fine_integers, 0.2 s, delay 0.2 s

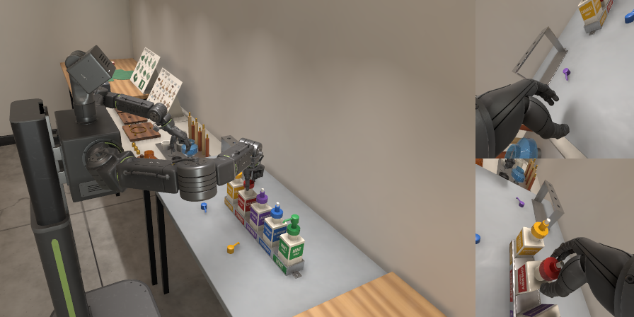R 540 -223 158, -1 -2 -100, 69 72 -2, 45, tips 12 10 104, 20 68 105, 5 68 105, -8 33 54, -18 32 48. L 453 269 89, 0 0 -100, -87 50 0, 45, tips 12 -11 104, 20 -68 105, 5 -68 106, -8 -34 55, -18 -33 50. Base. Camera -46 -1177 829, 43 78 -45, 88 -47 4
53950,-22348,15809,-11722,-29112,344,4502,1218,1004,10441,2045,6770,10529,533,6762,10499,-789,3296,5408,-1770,3187,4839,45330,26877,8942,15721,-27170,-2,4495,1237,-1061,10416,1995,-6814,10517,538,-6818,10554,-831,-3355,5524,-1785,-3296,4983,0,0,0

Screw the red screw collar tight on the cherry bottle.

54006,-22034,15876,1952,-31351,64,4455,1213,1152,10440,1995,6680,10529,528,6702,10495,-788,3394,5492,-1777,3286,4985,45334,26854,8943,15720,-27168,-7,4504,1246,-1040,10415,1992,-6757,10517,535,-6823,10551,-835,-3359,5499,-1762,-3297,4992,0,2,0
